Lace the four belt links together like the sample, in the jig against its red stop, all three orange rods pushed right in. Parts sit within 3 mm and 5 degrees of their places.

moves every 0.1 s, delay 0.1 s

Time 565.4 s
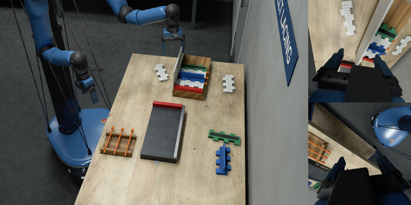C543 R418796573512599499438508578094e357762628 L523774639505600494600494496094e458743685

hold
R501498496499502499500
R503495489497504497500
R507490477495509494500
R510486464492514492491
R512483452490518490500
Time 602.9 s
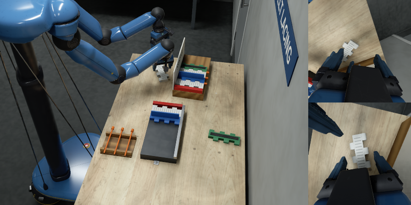C543 R508815657489591539597500526084e451771587 L507799680508600499574494567094e429768668

R499518505
R498517505
R498514504500499500494
R499509502
R500505501
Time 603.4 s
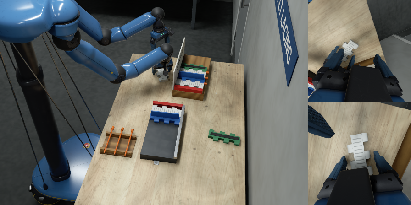C543 R508824660489591539596500527084e450771588 L507799680508600499574494567094e429768668

hold
R500500500
hold
hold
hold
hold
R500500500500500500479
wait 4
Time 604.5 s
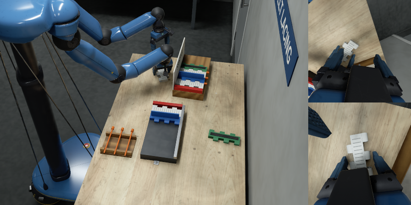C543 R508825660489591539596500527078e451771588 L507799680508600499574494567094e429768668

hold
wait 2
R499498500
R499494500
R499486498500502500500
R499478493500505500500
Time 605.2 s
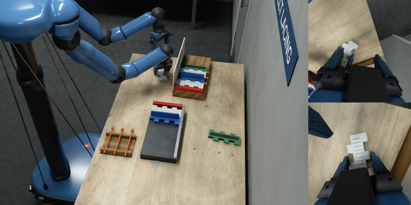C543 R508824660489591539596500527066e450771588 L507799680508600499574494567094e429768668

R496472484500510500500
R492470472500516500500
R490470461500523500500
R489472452500529500500
R488475447500532500500
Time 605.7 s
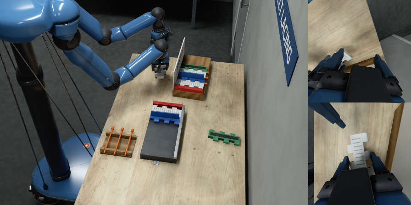C543 R505810648500591540600499502066e442778580 L507799680508600499574494567094e429768668

R488478444500534500500
R489480442500535501500
R491482441500537501500
R492485440499538500500
R493488439499538500500
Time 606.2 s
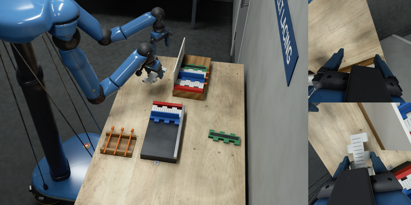C543 R499797617524591533581500441066e425786565 L507799680508600499574494567094e429768668

R496491438500538500500
R498494439500539500500
R500497440499538500500
R502501440499537500500
R504505440499533500500
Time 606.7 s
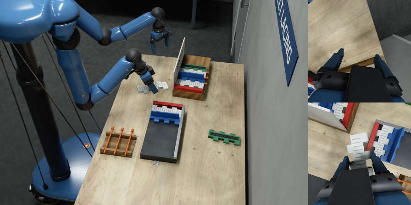C543 R497793584540591509522500403066e413788558 L507799680508600499574494567094e429768668

R506508441499525500500
R508512441499516500500
R510516442500508500500
R512520445
R512521451
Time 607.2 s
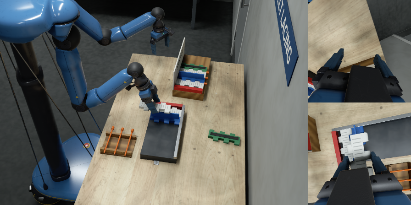C543 R501798553540591493482500402066e410788556 L507799680508600499574494567094e429768668

R510519461
R507514473
R504508485499500500500
R502503494
hold
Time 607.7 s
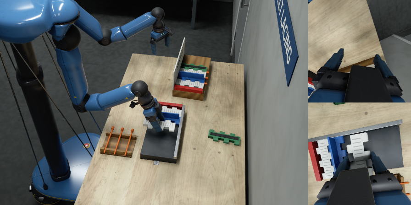C543 R505807534540591493482500402066e411788555 L507799680508600499574494567094e429768668

hold
R501504500
R503510500
R505516500
R506518500500499500500
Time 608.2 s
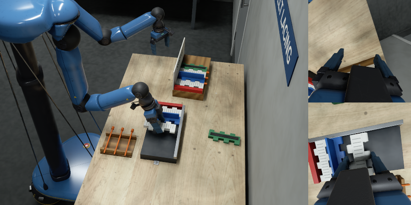C543 R506809534540591492482500402066e411788555 L507799680508600499574494567094e429768668

R505515500
R504509499
R503504499
R503501499500500500510
R501500500500500500507
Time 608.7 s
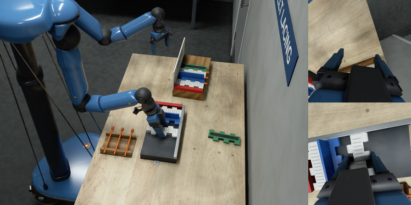C543 R509816534540591493483500401066e411788555 L507799680508600499574494567094e429768668

hold
hold
hold
hold
hold
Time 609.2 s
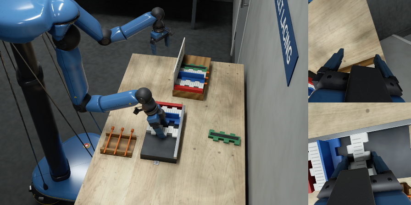C543 R509816534540591493483500401073e412788555 L507799680508600499574494567094e429768668

hold
R501497499506500499500
R501494499513500497500
R501490498520501496500
R502488499523501496497
R503490503517500497500
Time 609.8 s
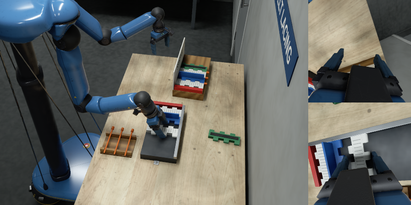C543 R510814534543590509483518403073e413788554 L507799680508600499574494567094e429768668

R503495508508500499500
R504498511
R504500513
R503500512
R502500509
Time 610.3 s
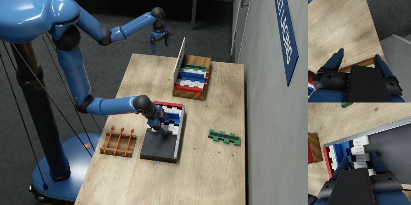C543 R511811538545586523483534407070e415788553 L507799680508600499574494567094e429768668

R502500506
R501500504
hold
R500500501
hold
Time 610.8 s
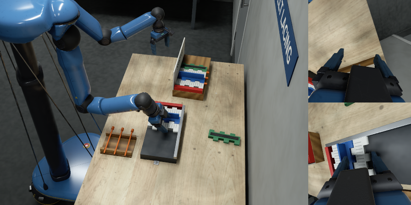C543 R512811541545586523483533407070e415788553 L507799680508600499574494567094e429768668

hold
R500497499
R500494498
R501488496
R505482495498500499500
R515480493494501499500
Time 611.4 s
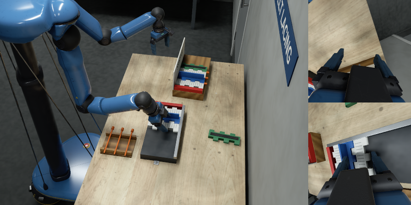C543 R512809540545586523483534407070e416787553 L507799680508600499574494567094e429768668

R527482492491502498503
R540489492489503498500
R550495492487503498507
R555501493489503498500
R556505494491503497511
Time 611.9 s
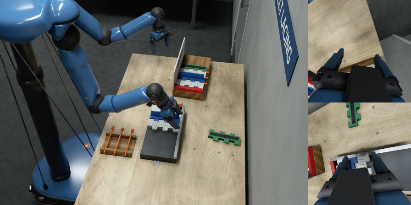C543 R530801536549587506480518404070e431785550 L507799680508600500574494567094e429768668

R556509494494503497500
R556511495496502497500
R555514494496502497500
R554517494495503497503
R548517495494502496500
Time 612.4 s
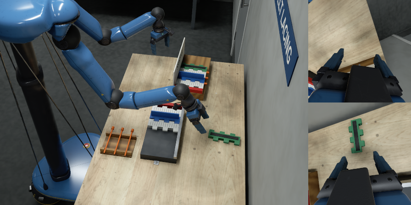C543 R561806533552585494476507403081e453776549 L507799680508600500574494567094e429768668

R540515496494502496500
R527512497496501497500
R516508498497501498500
R507504499
hold
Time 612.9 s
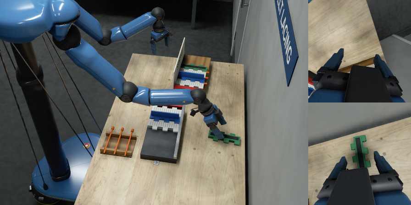C543 R580814531556581485474500404084e467766549 L507799680508600499574494567094e429768668

hold
hold
R500500499
R500501499
R502506499
R505513498
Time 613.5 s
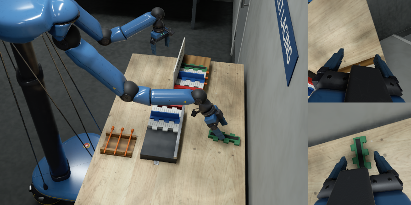C543 R581815531556581484473500404084e468765549 L507799680508600499574494567094e429768668

R507518497500500499500
R508520497500499499494
R506515498
R503509499500500500500
hold
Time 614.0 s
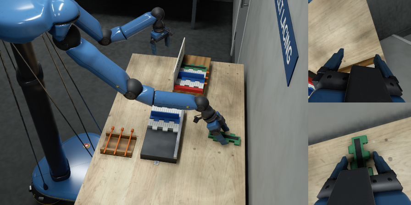C543 R584824530557581485474500403078e472761548 L508799680508600499574494567094e429768668

R499501500
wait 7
R500501500
hold
hold
R500501500500500500479
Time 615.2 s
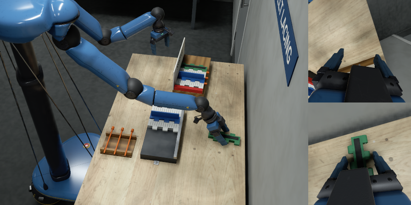C543 R584824530557581484474500403078e473760548 L507799680508600499574494567094e429768668

hold
hold
hold
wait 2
R500498499
R500494499
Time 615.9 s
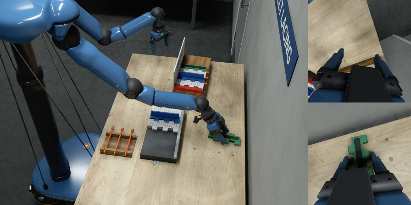C543 R584824530557581485474500403066e473760548 L507799680508600499574494567094e429768668

R498486500
R492478500
R481473498
R467473497500499500500
R455477496500498500500
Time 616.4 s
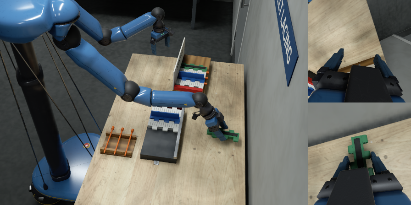C543 R580816529557581484474500403066e467766548 L508799680508600499574494567094e429768668

R447481495500498500500
R442484494
R440487494500498500500
R440491495
R440494494500498500500
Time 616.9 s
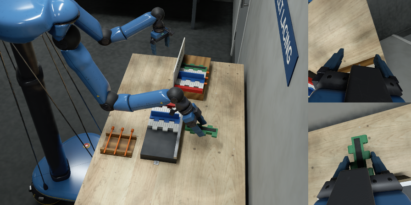C543 R551806526558581487477500403066e442781549 L507799680508600499574494567094e429768668

R439497494
R439500494500498501500
R441503495
R445505495500498500500
R456505496
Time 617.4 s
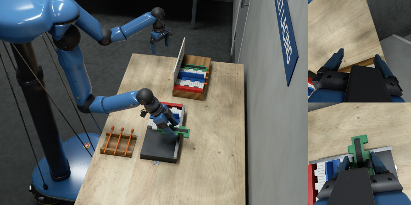C543 R518804523558581489481500402066e414788554 L507799680508600499574494567094e429768668

R470505497
R484504498
R493502499
hold
hold
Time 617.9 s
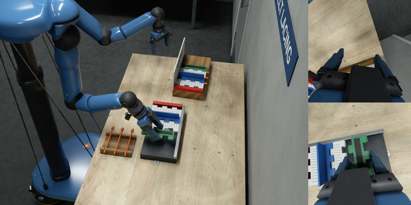C543 R504806522558581489482500402066e401788559 L507799680508600499574494567094e429768668

hold
R501504500
R503510499
R505516499500499500500
R506518499
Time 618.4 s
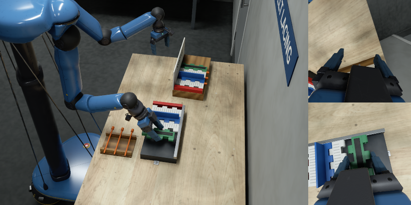C543 R504809522558581489482500402066e401788559 L507799680508600499574494567094e429768668

R505514499
R504509499
R503504499
R502501500500500500510
R502500500500500499507
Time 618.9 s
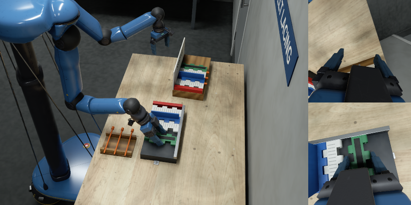C543 R507815521558581490483500402066e402788559 L507799680508600499574494567094e429768668

hold
R502500500500500500500
hold
hold
hold
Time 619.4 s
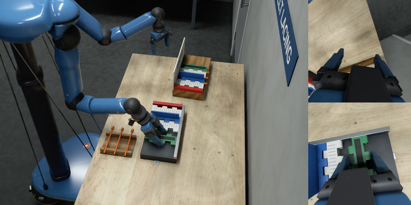C543 R507815521558581490483500402073e402788559 L507799680508600499574494567094e429768668

R500498499506500499500
R500494498514500497500
R500490498520500496500
R501488500522500496500
R502491504516500497500
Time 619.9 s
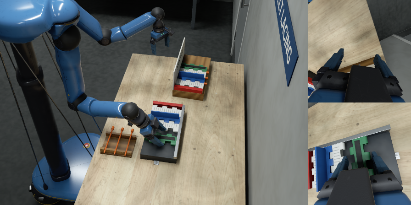C543 R508812521562578508483523404073e405788558 L507799680508600499574494567094e429768668

R502495508508500499500
R503498511
R504499513
R503500512
R503500510
